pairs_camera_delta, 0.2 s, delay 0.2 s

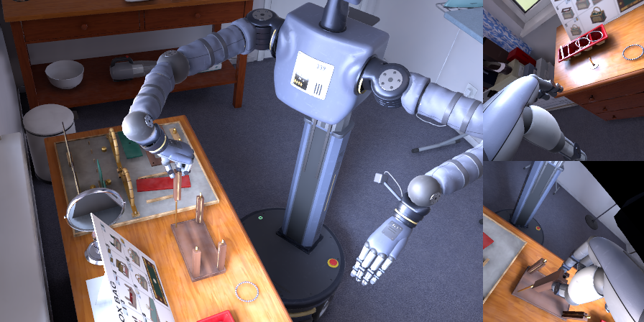R -174 32 1374, -9 74 66, 92 -19 34, 5, tips 16 33 125, 16 61 126, 7 45 63, -10 43 57, -22 42 51. L 318 248 1240, -9 74 66, 73 -40 55, 96, tips 15 12 123, 21 -106 124, 4 -106 125, -13 -107 122, -28 -104 102. Base. Camera 1202, 9 -74 -67

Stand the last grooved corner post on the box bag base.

R: position x=-3 y=-1 z=+6 rotation rx=+0.3 ry=+0.4 rz=-0.3 grip=-5 thumb thumb_x=+1 thumb_y=+9 thumb_z=-2 index index_x=+2 index_y=-10 index_z=-3 middle middle_x=+0 middle_y=+0 middle_z=+0 ring ring_x=+0 ring_y=+0 ring_z=+0 little little_x=+1 little_y=-1 little_z=+1 | L: position x=+0 y=-1 z=+0 | base forward=+0 left=+0 turn_left=+0.0
